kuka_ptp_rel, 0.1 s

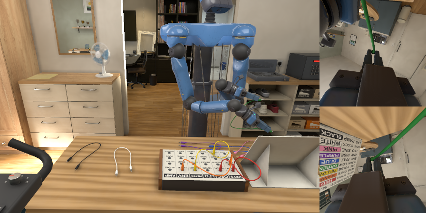R joints -45 16 93 26 -54 152, 467 280 946, 31 81 -50, -93 36 0, 10. L joints -45 -13 142 -89 -112 -119, 339 250 1086, 45 86 -25, -89 44 -12, 10. Torso joints 667. Base. Camera 1521 -324 1469, -94 0 -35, -1 100 1

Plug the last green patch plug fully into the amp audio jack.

R: GRIP(0.3)
L: GRIP(0.0)
